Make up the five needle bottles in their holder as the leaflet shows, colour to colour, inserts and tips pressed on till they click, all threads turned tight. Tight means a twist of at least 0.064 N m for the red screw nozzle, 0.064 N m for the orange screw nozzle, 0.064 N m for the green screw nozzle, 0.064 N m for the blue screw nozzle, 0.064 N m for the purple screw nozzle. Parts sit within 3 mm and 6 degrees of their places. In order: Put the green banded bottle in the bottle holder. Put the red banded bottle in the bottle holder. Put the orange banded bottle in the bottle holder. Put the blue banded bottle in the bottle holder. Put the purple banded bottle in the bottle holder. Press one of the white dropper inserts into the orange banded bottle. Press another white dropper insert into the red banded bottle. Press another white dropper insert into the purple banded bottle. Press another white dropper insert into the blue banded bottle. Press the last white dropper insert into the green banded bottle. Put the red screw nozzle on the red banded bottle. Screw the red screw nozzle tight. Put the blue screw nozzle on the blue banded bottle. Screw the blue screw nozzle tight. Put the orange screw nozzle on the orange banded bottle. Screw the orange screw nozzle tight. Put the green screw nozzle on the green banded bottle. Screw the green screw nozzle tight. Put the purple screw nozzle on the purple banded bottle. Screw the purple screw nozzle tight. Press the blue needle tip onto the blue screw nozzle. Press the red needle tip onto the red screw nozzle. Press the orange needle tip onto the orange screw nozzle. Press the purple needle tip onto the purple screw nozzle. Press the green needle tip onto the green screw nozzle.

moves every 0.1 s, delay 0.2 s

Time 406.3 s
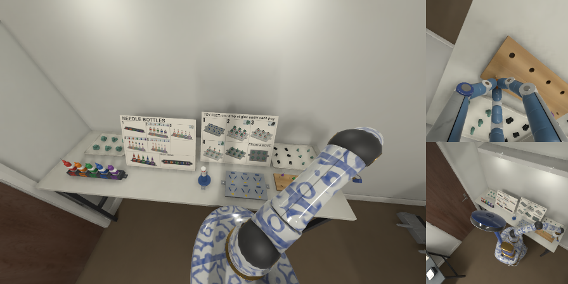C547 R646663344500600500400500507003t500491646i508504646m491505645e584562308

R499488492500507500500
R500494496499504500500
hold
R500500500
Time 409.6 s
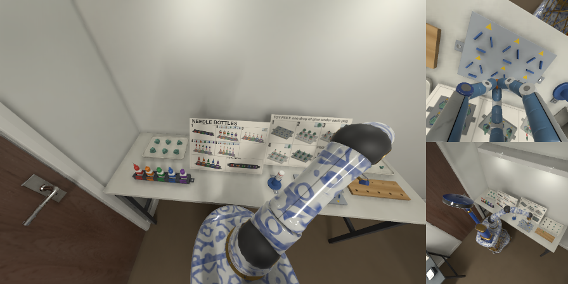C547 R643655340500600500402500520003t500491646i508504646m491505645e581558305

R453480501499501500500
R450479501
R450479500499502501500
R450479500
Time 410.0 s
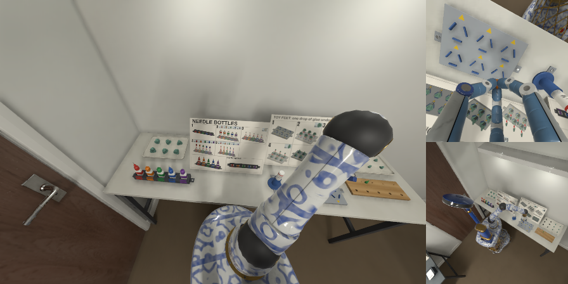C547 R625648340501600500402501521003t500491646i508504646m491505645e569546302

R449480501499501501500
R448481502499501501500
R447483502499501501500
R447485502499501501500
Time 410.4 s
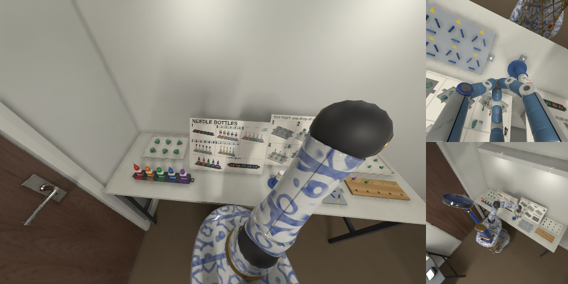C547 R602639340501600500403501524003t500491646i508504646m491505645e553537294

R446488503499502501500
R446492503
R446495504500501501500
R445496505500501501500
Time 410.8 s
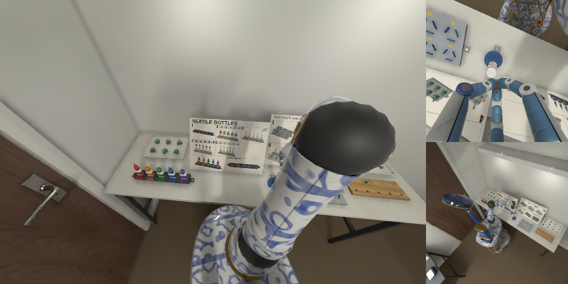C547 R578634342501600500403501526003t500491646i508504646m491505645e540531285

R445497504499501501500
R445498504499502501500
R445498505
R445498505500501501500
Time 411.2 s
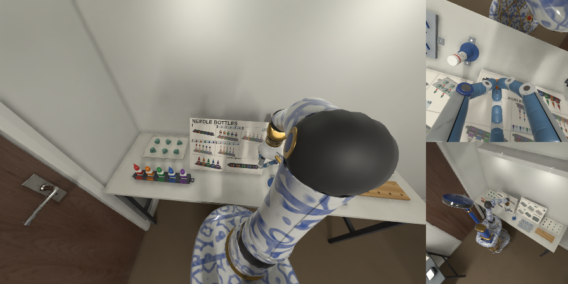C547 R554632344501600500404501528003t500491646i508504646m491505645e533530278

R445499505500501501500
R445499505499502502500
R445498505
R445498505500501501500
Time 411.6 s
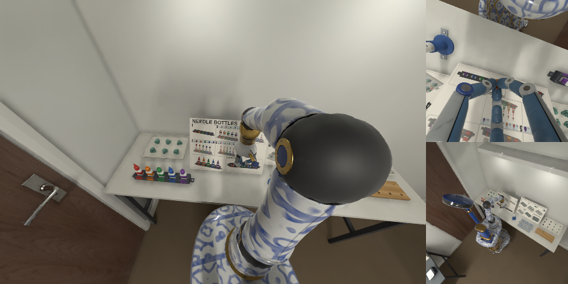C547 R530632346501600500405501530003t500491646i508504646m491505645e530530276

R444498505500501501500
R444498505500501501500
R445499505500502501500
R444499504
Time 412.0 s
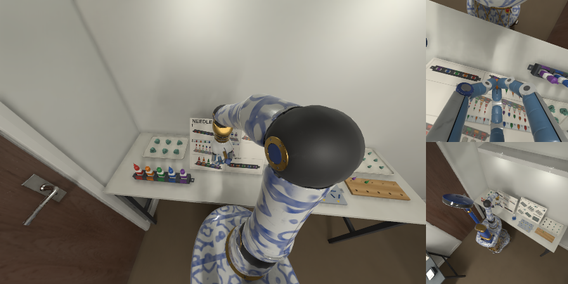C547 R503631349501600500405501532003t500491646i508504646m491505645e527530282

R444499505500501501500
R445499505500501501500
R445499505500501501500
R444499505500502501500
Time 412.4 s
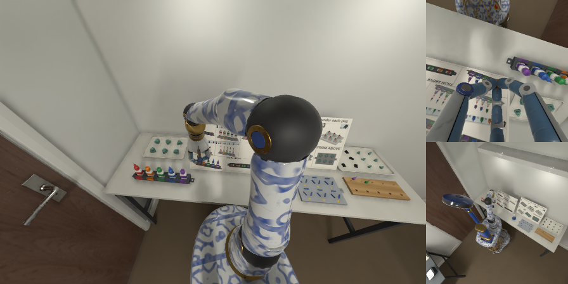C547 R482630351501600500406501534003t500491646i508504646m491505645e524532290

R445501505e480515530
R445503505500501501500
R445505506500501501500
R445507506500502501500
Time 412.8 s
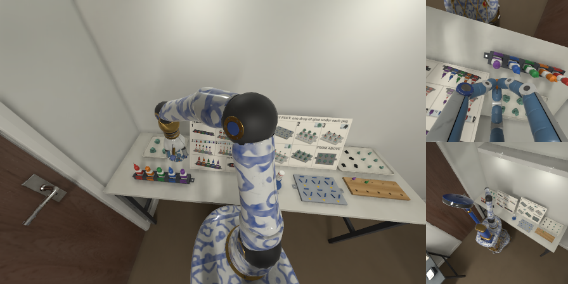C547 R457630353501600500407501536003t500491646i508504646m491505645e515538303

R446508506
R447509506501501501500
R452511505501501501500
R459512505501501501500
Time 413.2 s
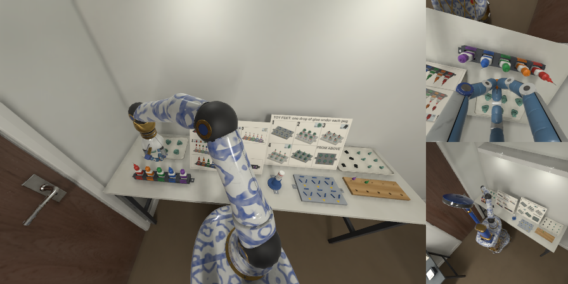C547 R433633356501600499408501538003t500491646i508504646m491505645e501548314

R470512504501501501500
R481511503
R491507502
hold
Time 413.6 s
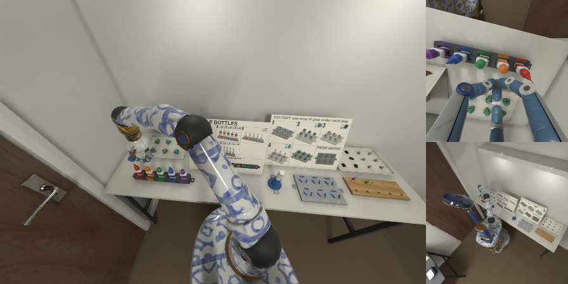C547 R417638357500600500408500539003t500491646i508504646m491505645e487561318

hold
hold
hold
R500499500
R499499500
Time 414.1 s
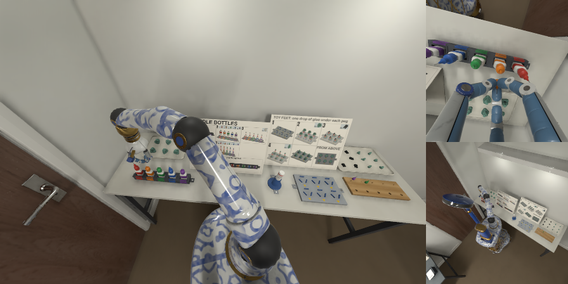C547 R416639358500600500408500539003t500491646i508504646m491505645e485563319

hold
hold
hold
R498504496
R495509493
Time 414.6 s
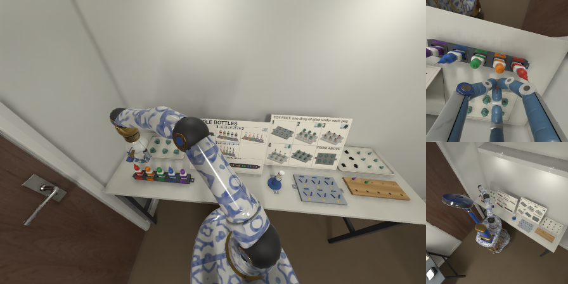C547 R415639358500600500408499539003t500491646i508504646m491505645e485563319

R496511495
R499512498
R500512499499501500500
R500511499
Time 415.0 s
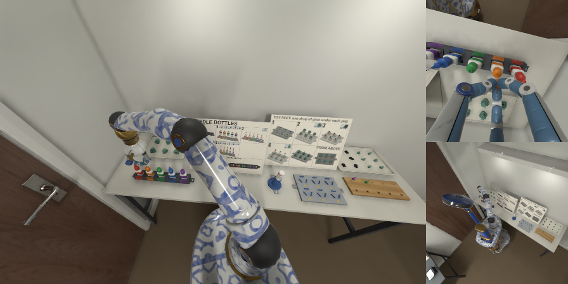C547 R414642356500600500408499539003t500491646i508504646m491505645e484563319

R500506500500500500500
hold
hold
R500503500
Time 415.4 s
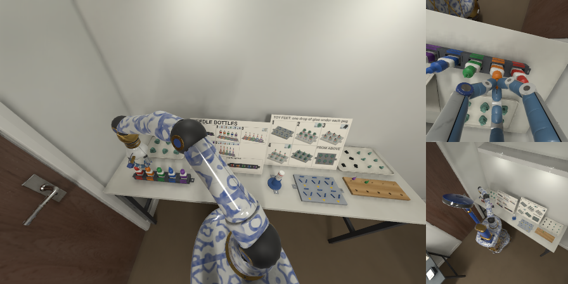C547 R414647356500600500408500540003t500491646i508504646m491505645e483565320

R500506500
R500507500
R500509500
R500510500
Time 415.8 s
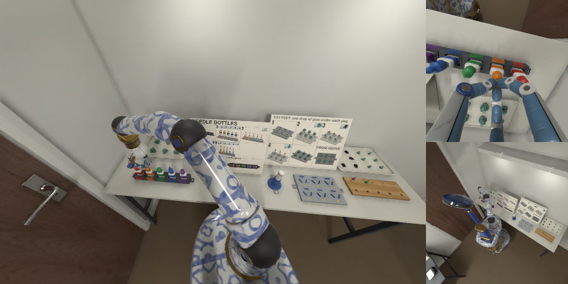C547 R413647356499600500408500540003t500491646i508504646m491505645e483565320

R500510500
R501507500
hold
Rt499504498m504498499
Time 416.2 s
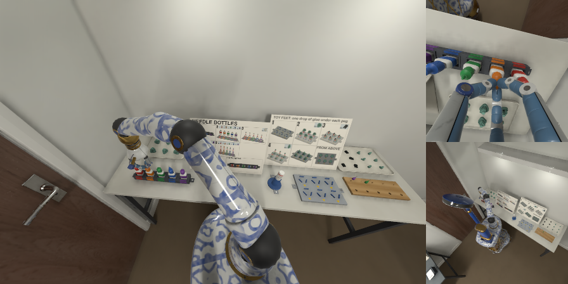C547 R413649356499600500408499540003t500491646i508504645m491505645e483566320

hold
R500506500
R500501500
R500495500
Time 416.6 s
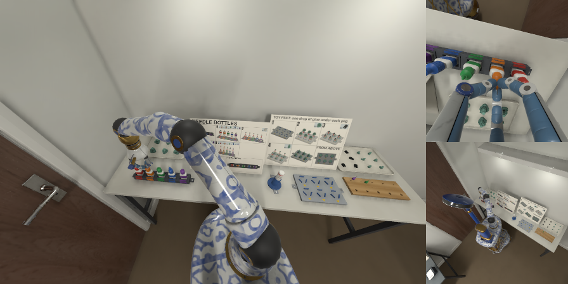C547 R413649356499600500408499540003t500492645i508504645m491505645e483565320

R500492500i496499498m506497497
R500491500t499503499
Rt499503499
Rt499503499
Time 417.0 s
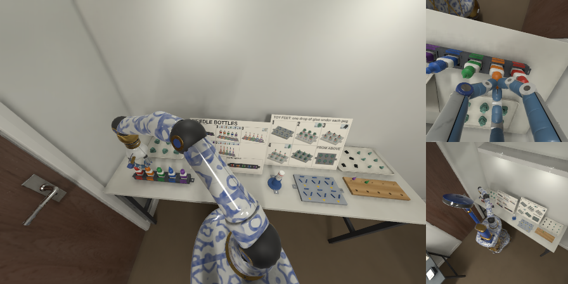C547 R414647356500600500408500540003t500492645i508505646m491505646e483565319

hold
hold
R501502500500497500500
R501505500500495500500
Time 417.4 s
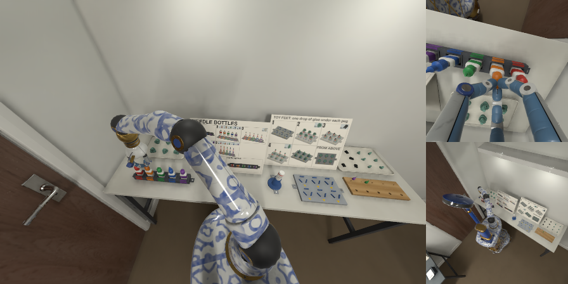C547 R414646356500600500408500540003t500492646i508505646m492505645e483565319

R500505500500496500500
R500504500m504498498
Rt500501499i499499499m501499499
R500501500t500499500i501500500m499500500
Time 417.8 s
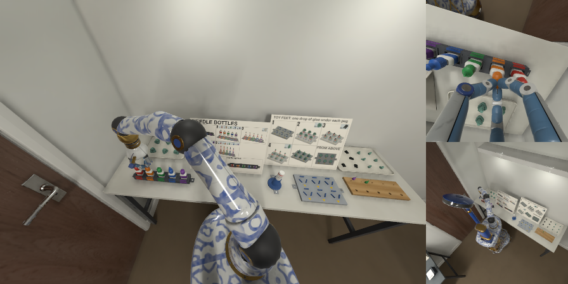C547 R414647356500600500406500535003t500492646i508505646m492505645e483565320

Rt500498500i501501500m499501500
Rt500498500i502501500m498501500
Rt500497500i502502500m498501500
Rt500493500i505503500m495503500
Rt500493501i505503501
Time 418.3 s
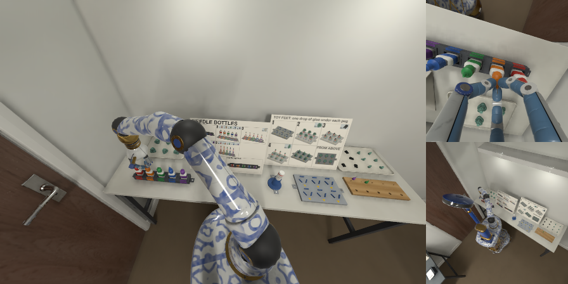C547 R414648356500600500406500535006t500490646i510505646m490506646e483565320

Rt500494501i505503501m496502501
Rm497501501
hold
hold
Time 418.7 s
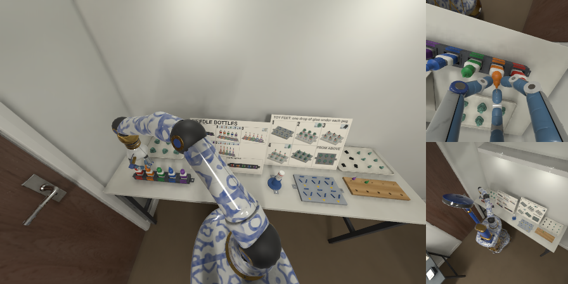C547 R414648356500600500406500535020t500482647i515509646m485509646e483565320

R500493500
R500485500
R501479500500498500500
R500476500500496500500
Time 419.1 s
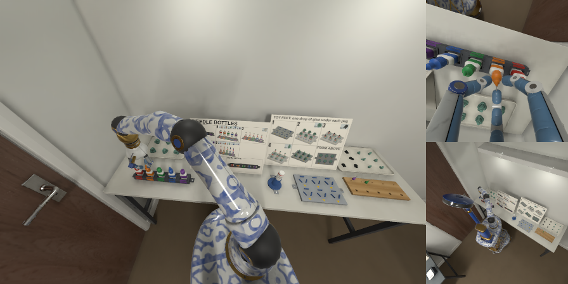C547 R414646356500600500406500535021t500481647i516509647m484509646e483565320

R500479500500494500500
R500484500500492500500
R500491501
hold
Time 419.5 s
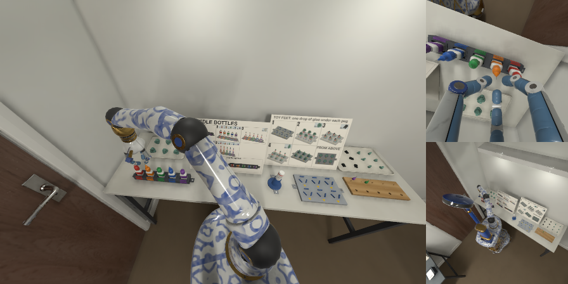C547 R414637356500600500404500528021t500481647i516509647m484509646e484563318

hold
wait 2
B500498500
B498490500
B495479500
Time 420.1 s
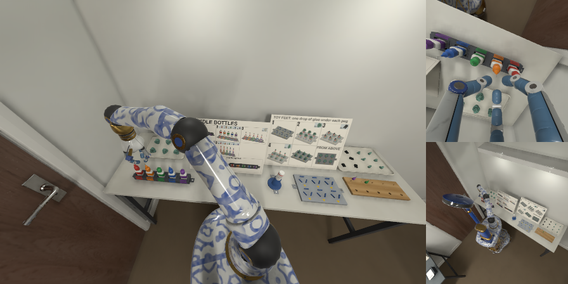C547 R414635356500600500403500525021t500481647i516509647m484509646e484563318

B492468500
B490460499
B489454499
B488451499
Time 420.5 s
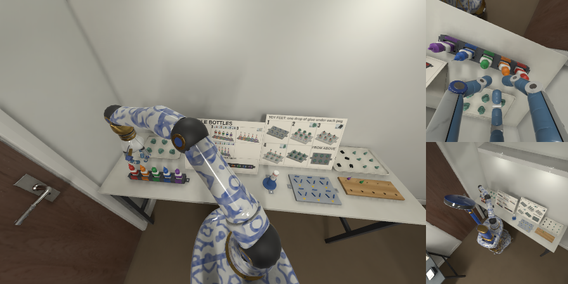C547 R414635356500600500403500525021t500481647i516509647m484509646e487563318

R501500500 B488449500
B488451500
B489456499
B491462499
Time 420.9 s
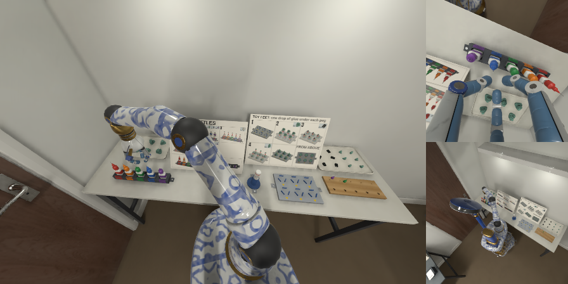C547 R414635356500600500403500525021t500481647i516509647m484509646e487562318

B493471500
B496482500
hold
hold
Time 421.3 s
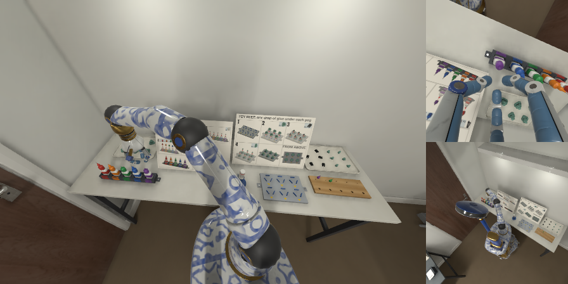C547 R414635356500600500403500525021t500481647i516509647m484509646e484562318

hold
hold
hold
hold
